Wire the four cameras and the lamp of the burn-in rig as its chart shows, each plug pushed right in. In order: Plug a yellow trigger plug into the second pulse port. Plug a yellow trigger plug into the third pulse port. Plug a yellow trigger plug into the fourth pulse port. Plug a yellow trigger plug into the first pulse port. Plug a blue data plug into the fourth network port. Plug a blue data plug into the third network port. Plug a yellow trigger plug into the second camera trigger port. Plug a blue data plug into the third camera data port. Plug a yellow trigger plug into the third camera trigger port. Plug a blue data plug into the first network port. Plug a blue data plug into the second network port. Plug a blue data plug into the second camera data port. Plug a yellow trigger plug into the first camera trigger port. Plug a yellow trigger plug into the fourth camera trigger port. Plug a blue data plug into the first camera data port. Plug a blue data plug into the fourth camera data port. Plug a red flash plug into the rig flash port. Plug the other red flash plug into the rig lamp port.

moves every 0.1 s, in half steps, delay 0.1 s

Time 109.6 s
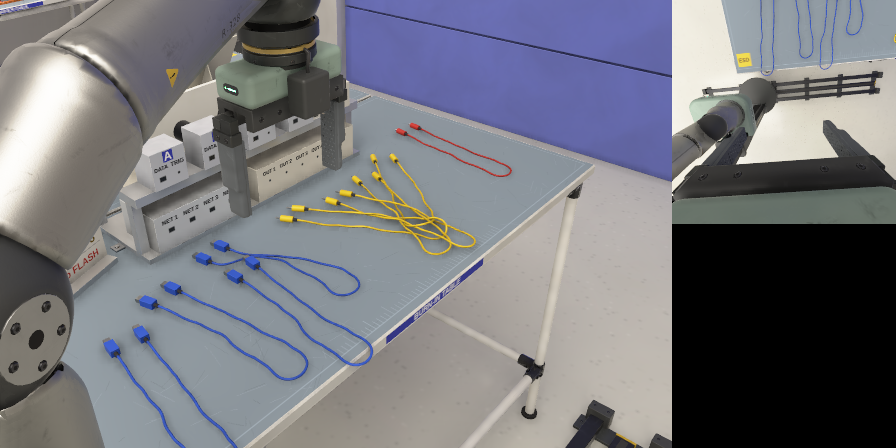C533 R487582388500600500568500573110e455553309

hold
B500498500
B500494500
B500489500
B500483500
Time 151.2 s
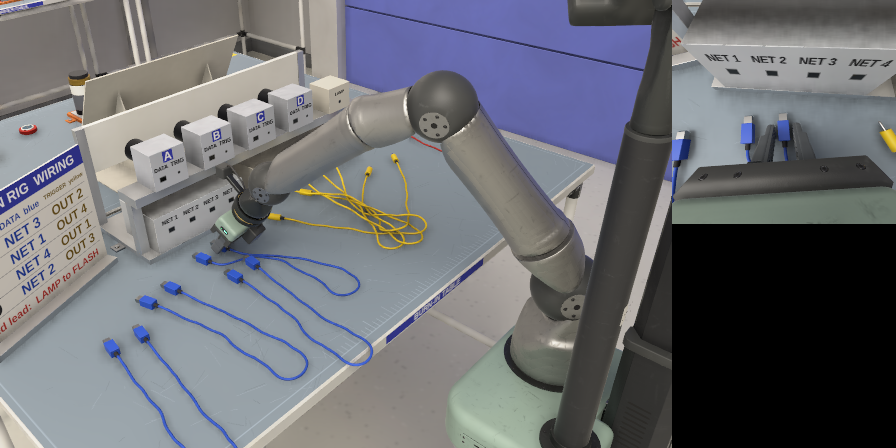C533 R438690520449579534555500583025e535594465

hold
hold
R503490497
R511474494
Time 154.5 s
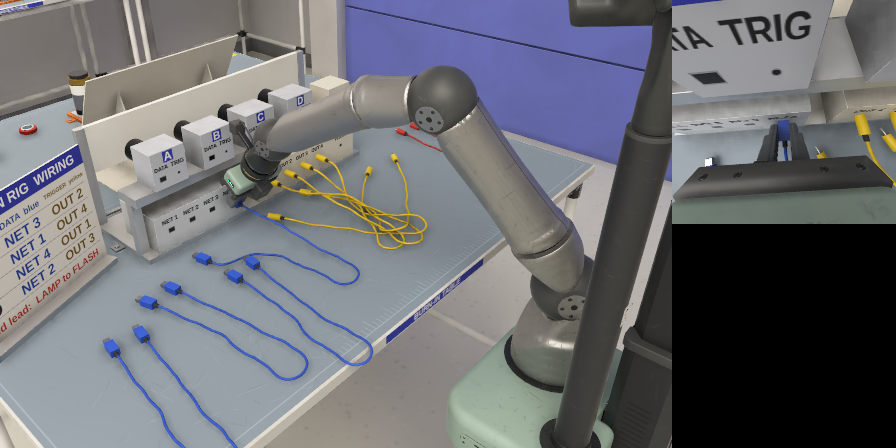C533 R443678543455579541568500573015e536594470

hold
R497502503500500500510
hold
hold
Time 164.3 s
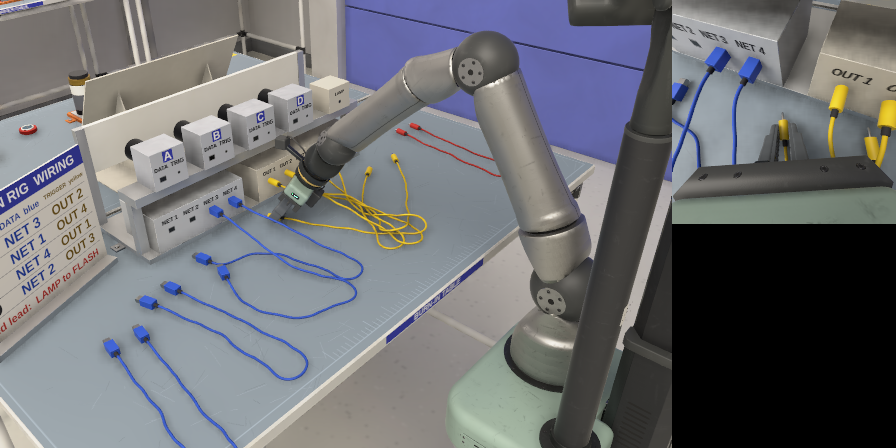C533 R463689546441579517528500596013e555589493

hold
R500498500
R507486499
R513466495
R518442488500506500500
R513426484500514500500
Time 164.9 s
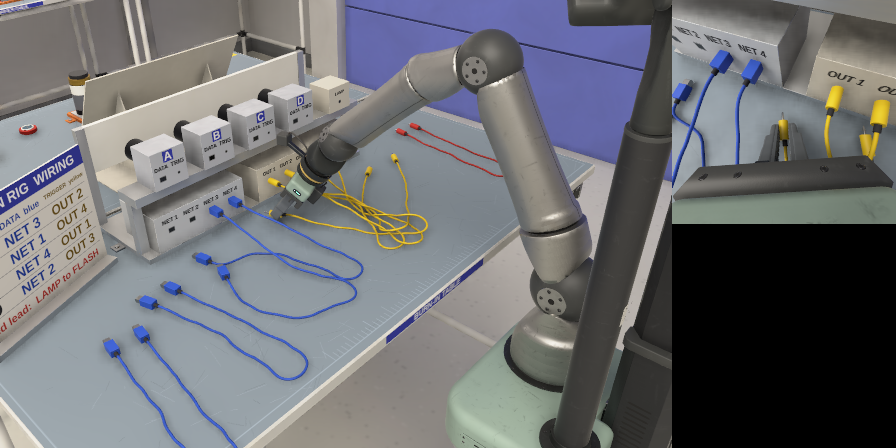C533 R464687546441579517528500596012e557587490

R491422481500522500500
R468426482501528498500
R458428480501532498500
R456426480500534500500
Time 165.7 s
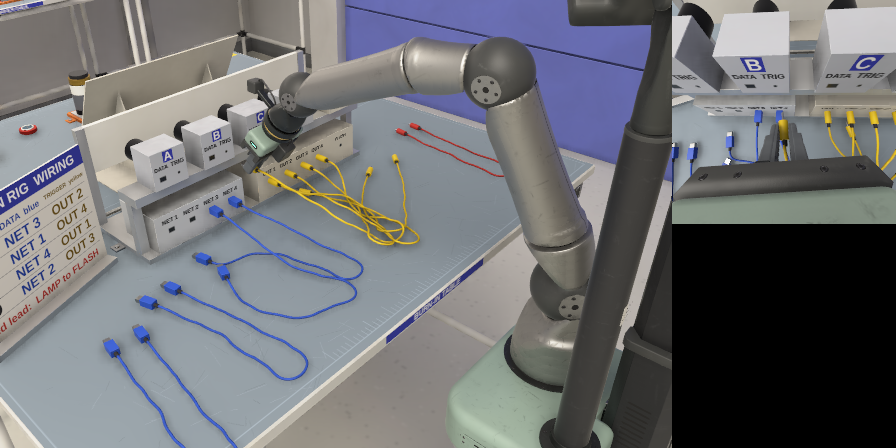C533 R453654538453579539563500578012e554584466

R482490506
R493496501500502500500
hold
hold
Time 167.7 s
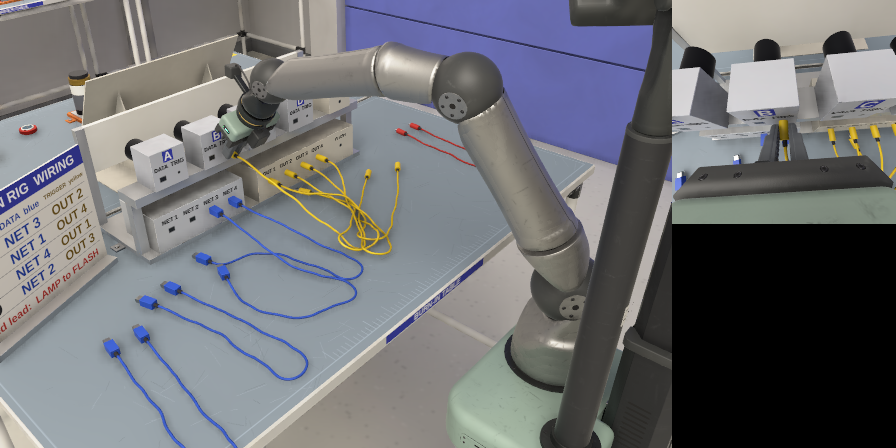C533 R444650544454578542568500573013e544589469

hold
hold
R497502503502500501512
hold
R497502503
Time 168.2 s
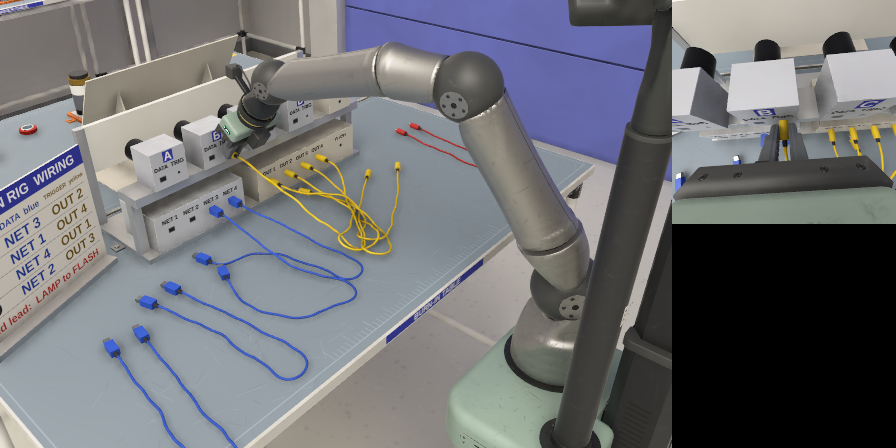C533 R444650544454578543568500573021e544589468

hold
R507490494
R515474485
R515470463500498500500
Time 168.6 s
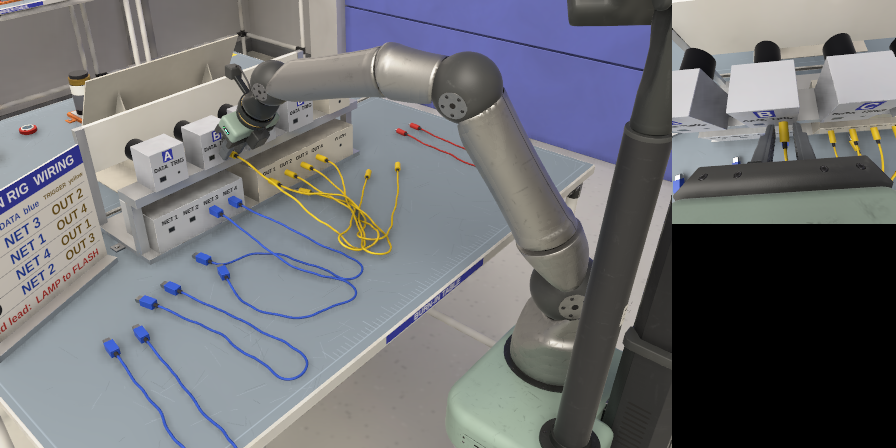C533 R444649544454578543568500573025e545588468

R505484435498494499500
R491514418498492499500e516492466
R483550421500492500500
R477574425501492498500
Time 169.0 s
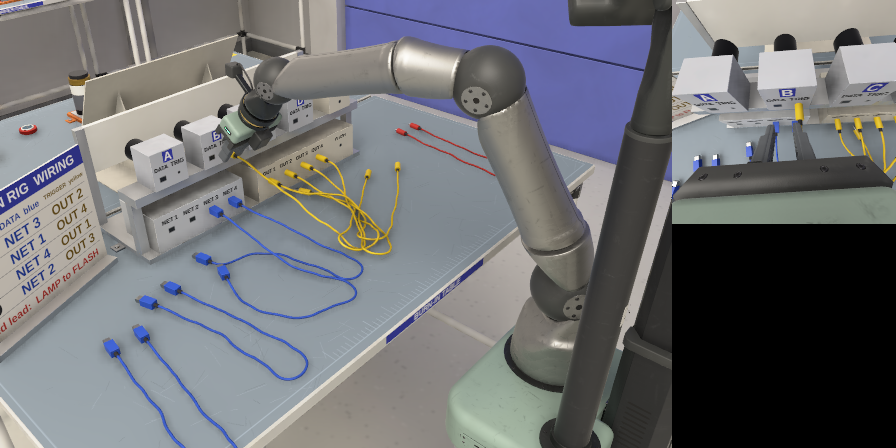C533 R445647531452578541565500576025e550585463

R478580432499492497500
R478582432498490499500
R478582432498492499500
R482572440498492499500
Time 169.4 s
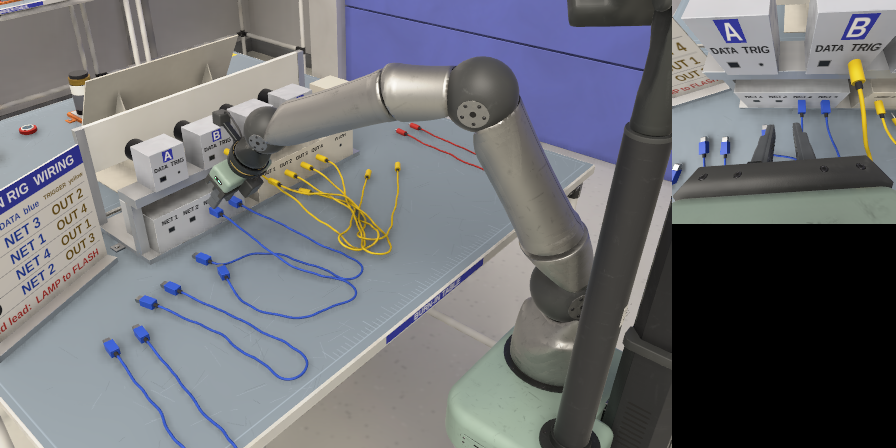C533 R440664516450578537560500580025e546587457

R486554455500494500500
R492532473
R496514488500498500500
hold
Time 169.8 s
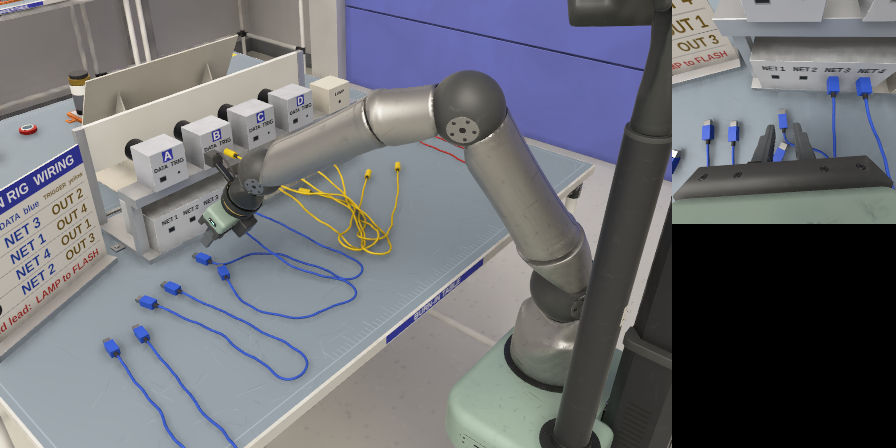C533 R437676506449579535557500582025e542590453

hold
hold
R491514505
R484530513
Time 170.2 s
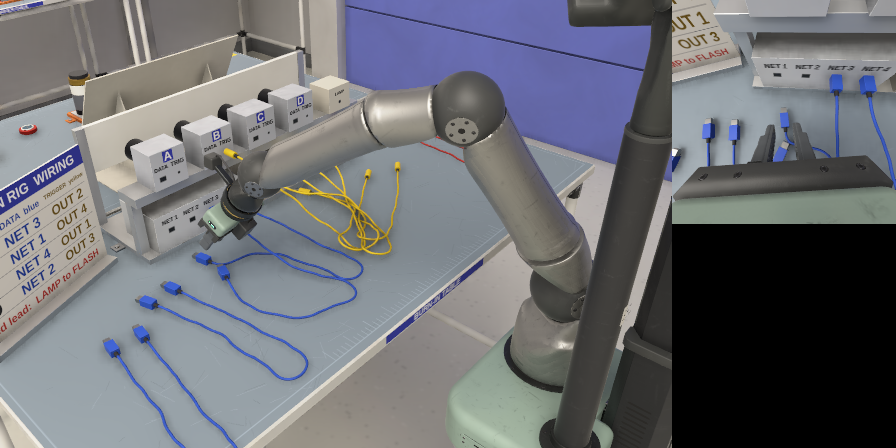C533 R437677505449579535556500583025e542590453

R478544517500498500500
R479548515
R481542514
R487532510
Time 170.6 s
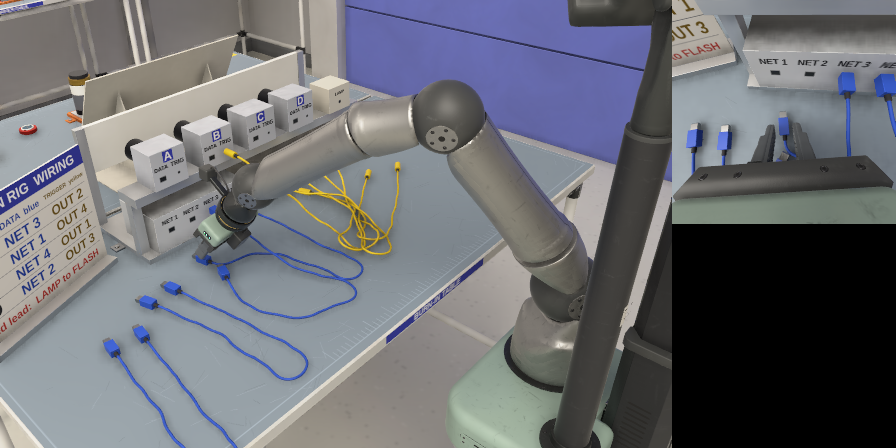C533 R433685508449579534555500583025e535595456

R494518504
hold
hold
R500500500498500499475
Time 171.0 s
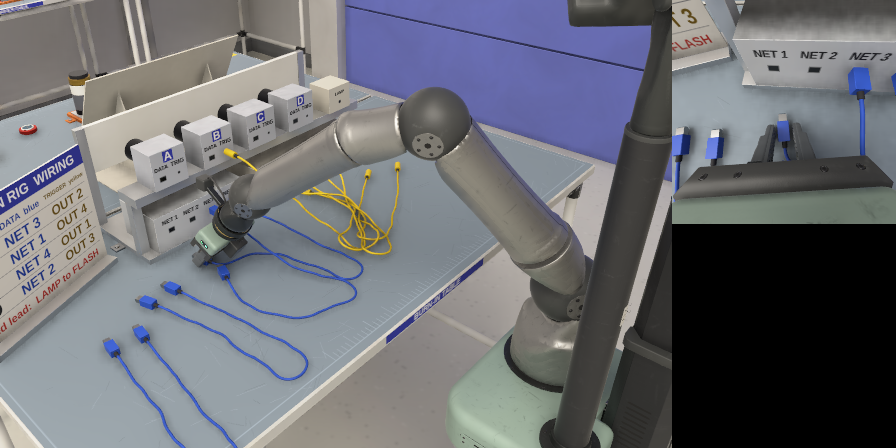C533 R431690509448579534555500583025e532597457

hold
hold
R501500498
R503496499
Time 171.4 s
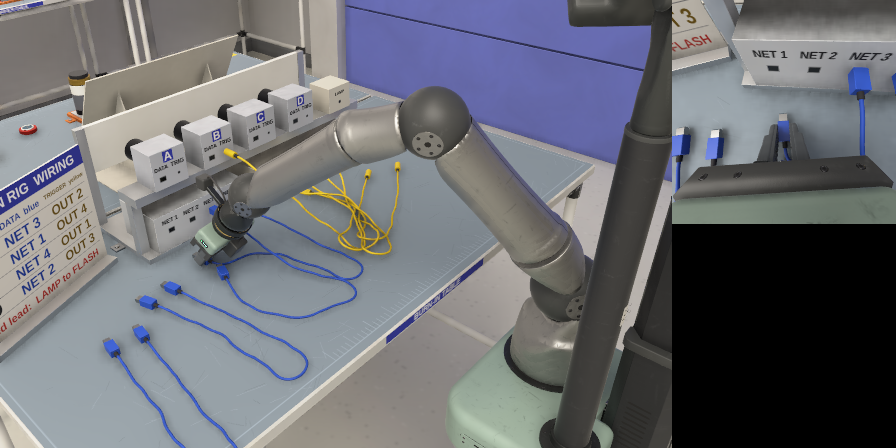C533 R431690509449579533555501583015e532597457

R509480495
R517458490
R531432498
R540418512501502498500
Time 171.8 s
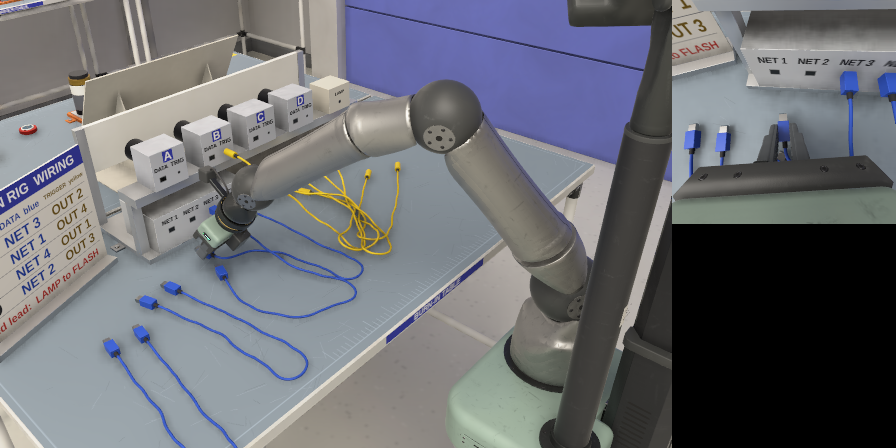C533 R434683508449579533555501583015e535594456

R541412532501504498500
R536412550500506500500
R534414558500506500500
R534414558500506500500
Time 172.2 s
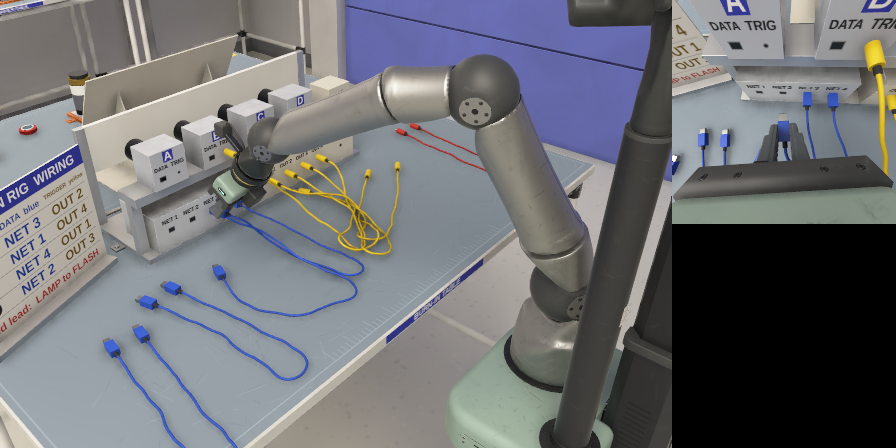C533 R441666515450579535558500582015e547587459

R536416560500508500500
R538422564500508500500
R545448573500508500500
R553478587500508500500
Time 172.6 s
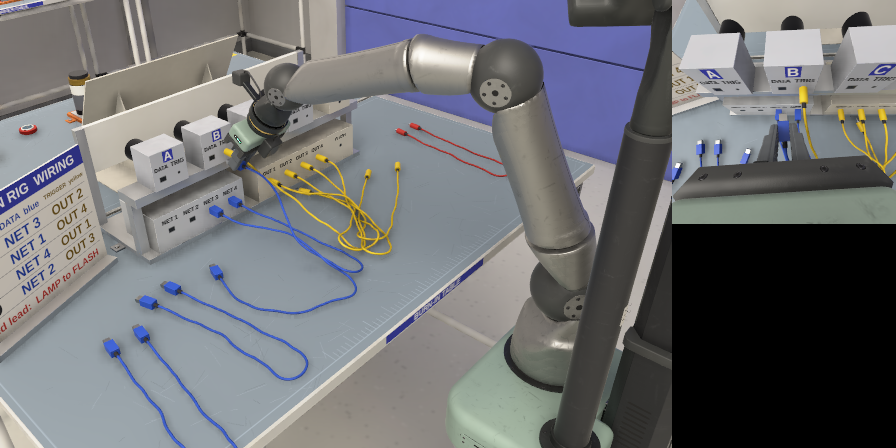C533 R451646530452579538562501578015e556583463

R553506591500508500500
R549524585502508501500e497502518
R530528569502506501500
R510520550500504500500
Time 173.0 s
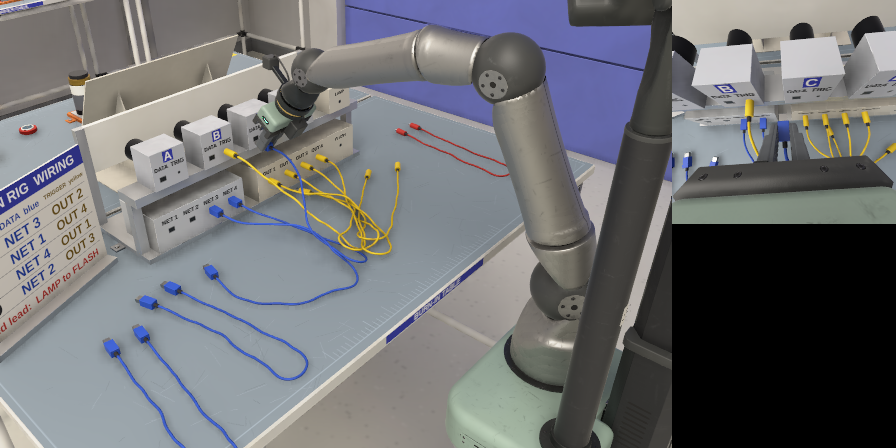C533 R462648549454579541567501574015e558583468

R499508528
hold
hold
R501500498
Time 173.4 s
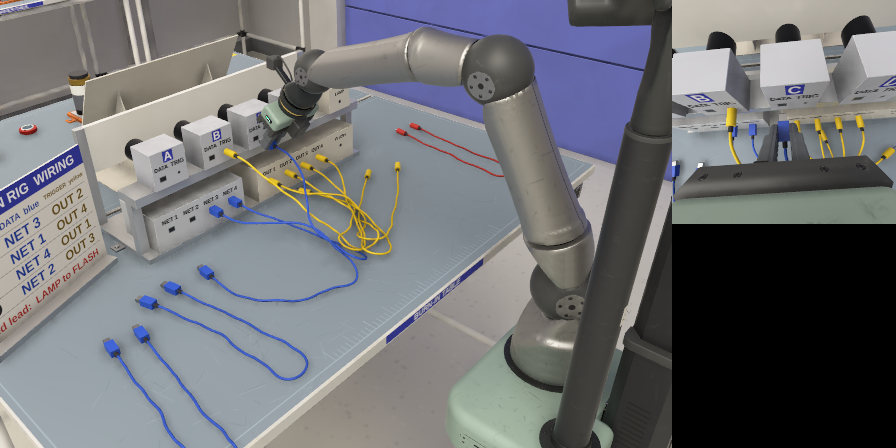C533 R462650554454579541568501574015e555584471

hold
R500500500
R494500504499500497500
R487500510
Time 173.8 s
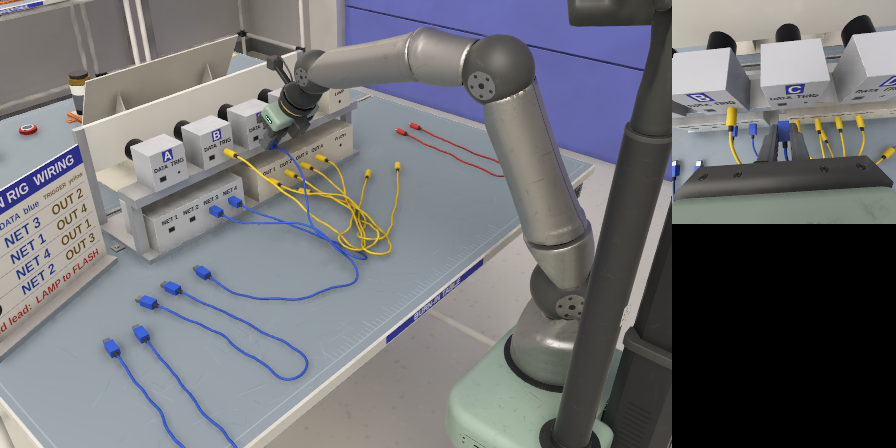C533 R462650554454579541568501574015e555584471

R484502513499500497500
R486502512
R488500512
R488498514
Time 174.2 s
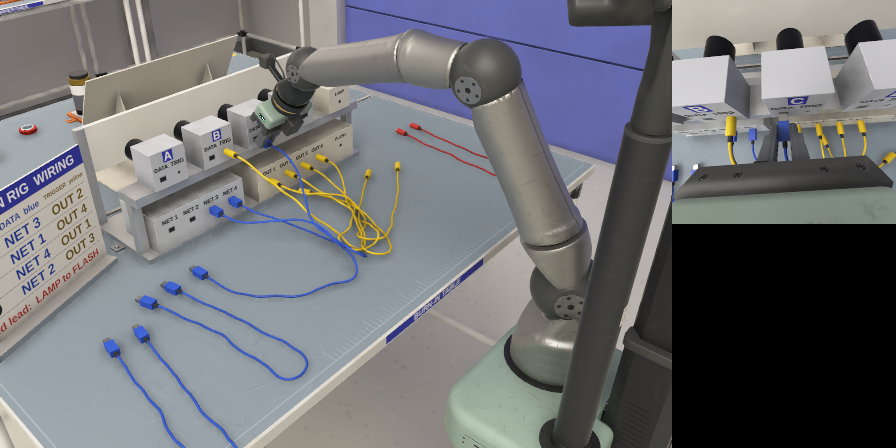C533 R459650556456580541568500574015e551586473

R483502515
R483502515
R483502515
R484502513
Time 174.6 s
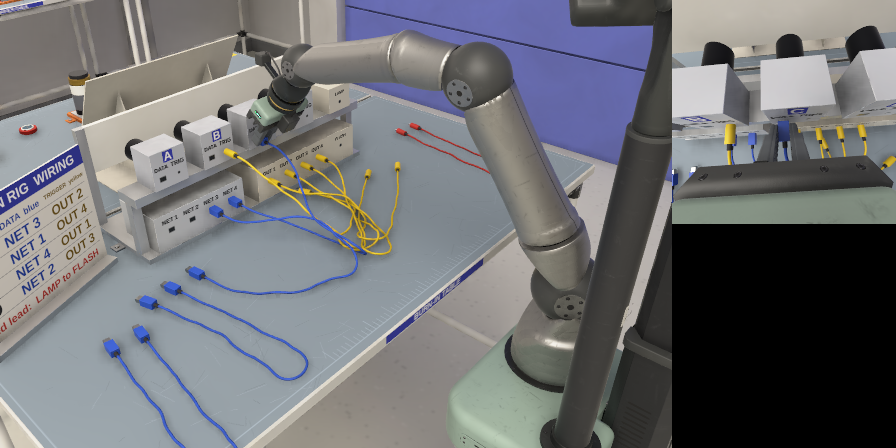C533 R457650558457581540568500573015e548587474

R491502507
R494502504
R497502503
hold
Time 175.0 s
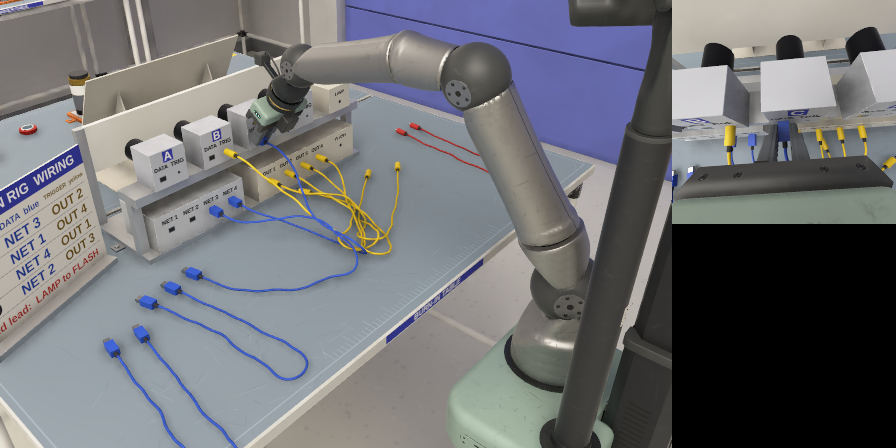C533 R457650558457581540568500573015e548588475

hold
hold
hold
hold
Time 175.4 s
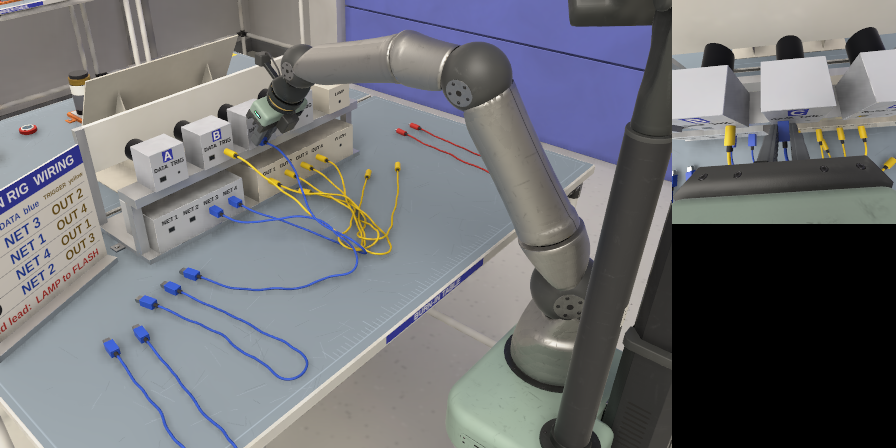C533 R457650558456580540568500574015e548587474

hold
R497502503500500500510
hold
hold
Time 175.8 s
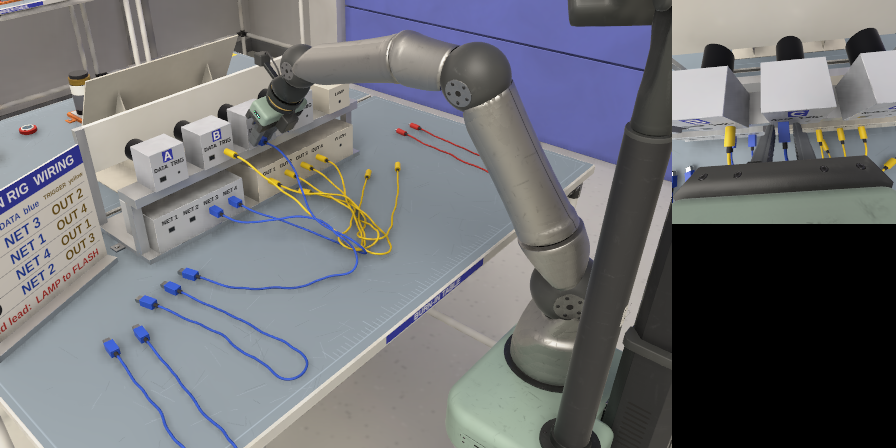C533 R457650559456580540568500573025e548587475

R508486492
R517470485
R542468494500508500500
R567478511500520500500
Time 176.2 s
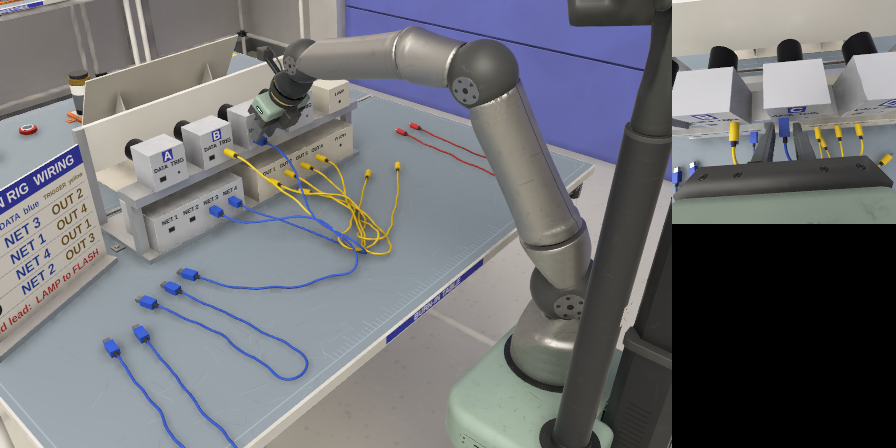C533 R459646557456580541568500573025e550586473

R584502528500528500500
R589528541502532501500
R586544549502534501500
R586544549500534500500
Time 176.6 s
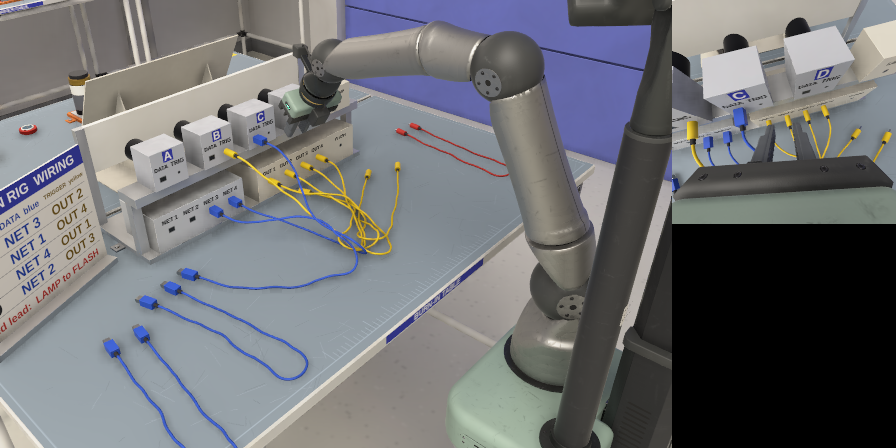C533 R478649564466580550582500557025e558583470

R588544550500534500500
R588546548501534498500
R587546547501532498500e479508498
R587546547502532501500
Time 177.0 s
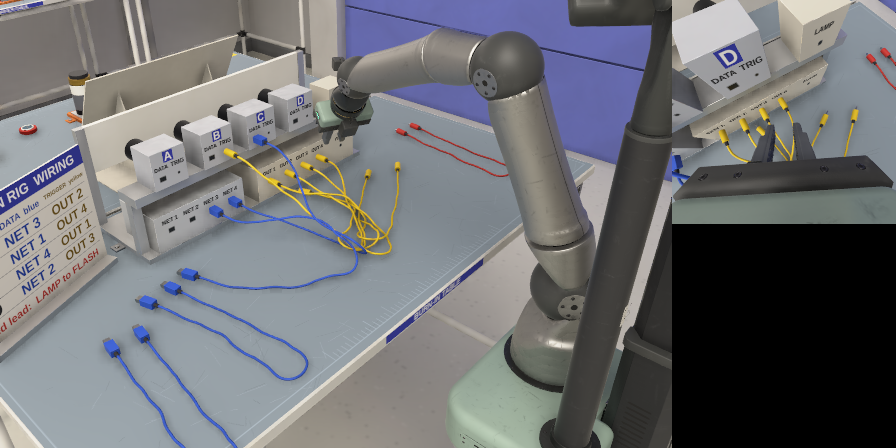C533 R497659575480580557594500534025e558583470

R587546547502534501500
R587546547501534498500
R587546547501534498500
R587544545500534500500
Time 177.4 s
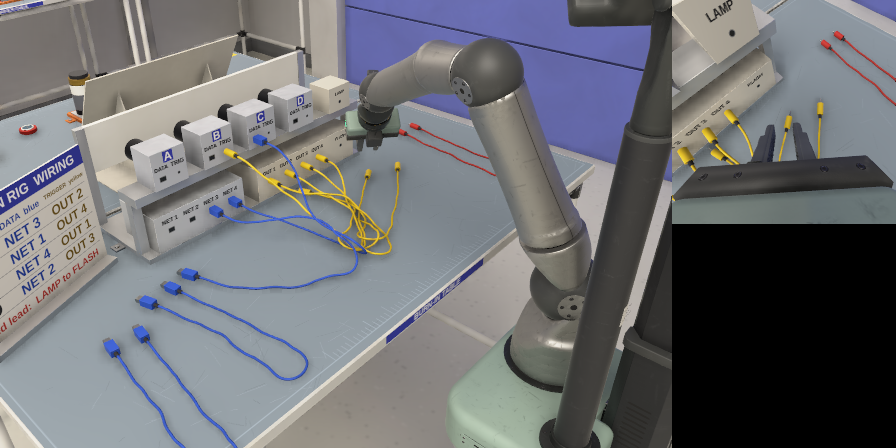C533 R514668584493579561599500512025e552585472

R573538537500528500500
R554528527502520501500
R531516515502512501500
hold
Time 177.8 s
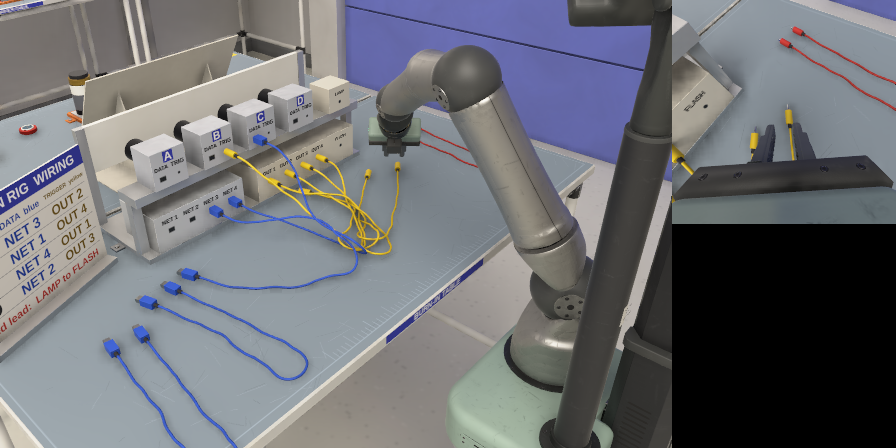C533 R531676592506579561599500490025e546589477

hold
hold
hold
R502514510500496500500
R506530522498494499500
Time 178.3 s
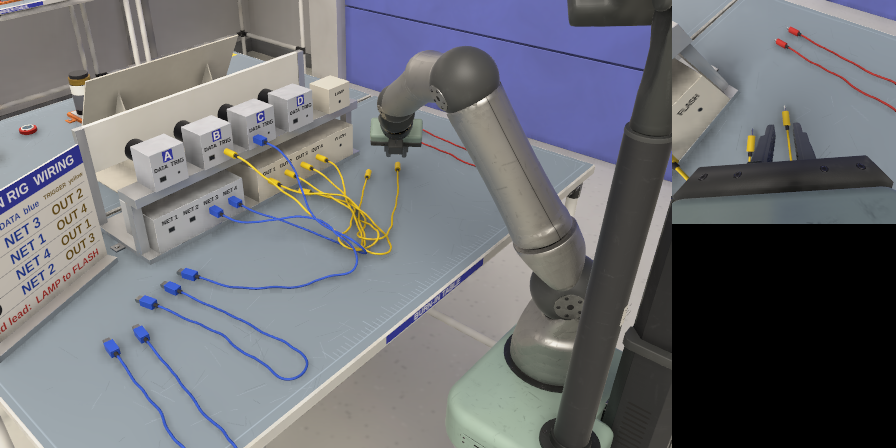C533 R531677593507579561599500489025e545590478

R507542529498494499500
R506546528500496500500
R503542523
R502532516
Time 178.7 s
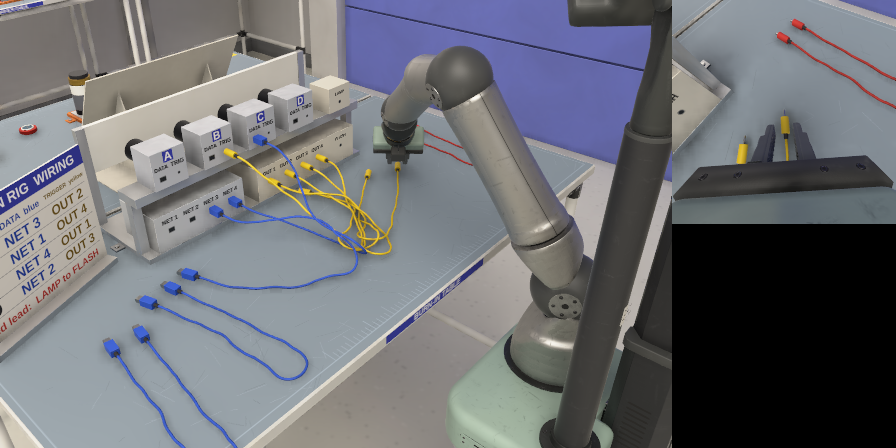C533 R532684597505579561600500492025e544593486

R501516507
R501506503
hold
hold
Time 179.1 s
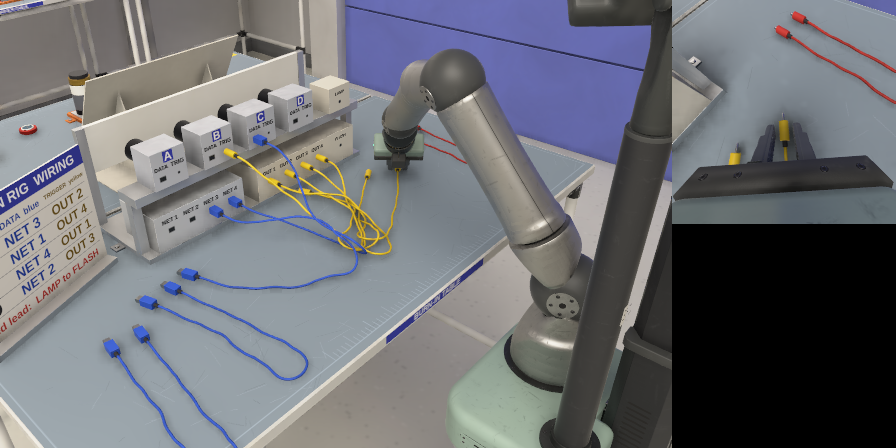C533 R533689600505579561600500493025e543595489

R500498500500498500475
hold
hold
hold
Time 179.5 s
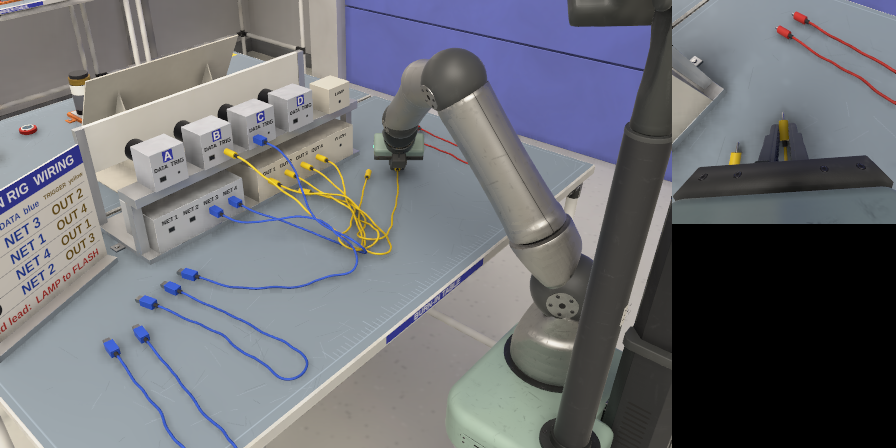C533 R533689600504579561600500494012e543594489

R501498498
R499484491
R495464481
R480446464500494500500
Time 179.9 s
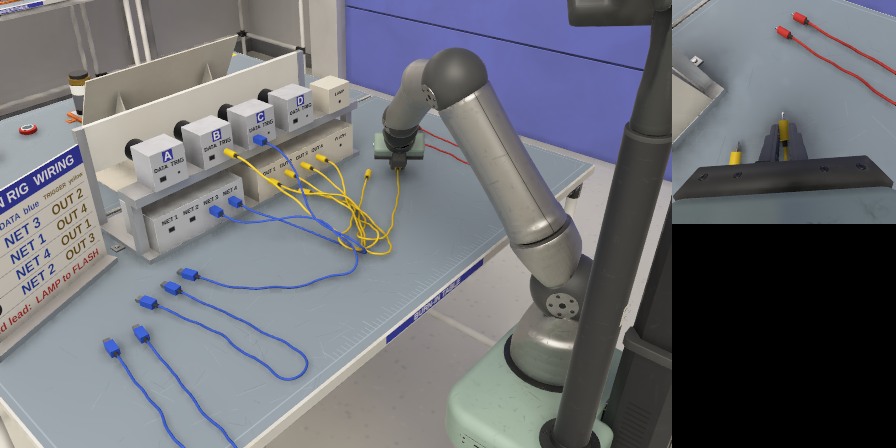C533 R533688600504579561600500494012e544594488

R462440450500486500500
R442446448500476500500
R425456451500470500500
R417460455500466500500
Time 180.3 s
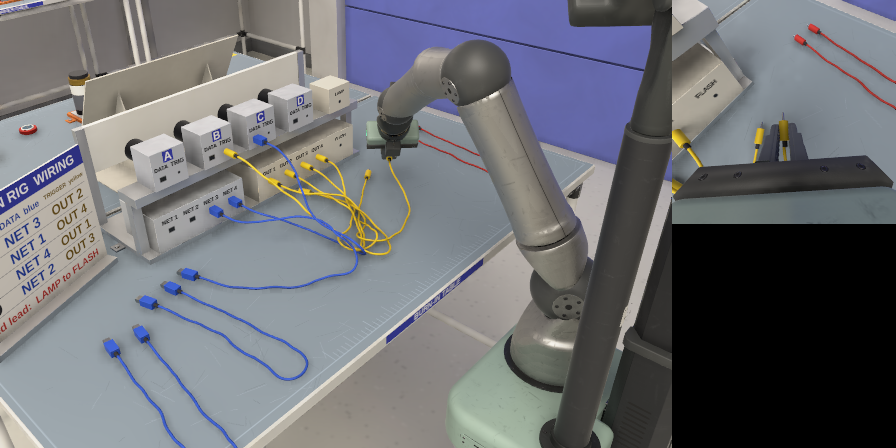C533 R525676590497579561600500505012e550587478

R416460452500466500500
R418462453500466500500
R418462453500466500500
R418460453500466500500
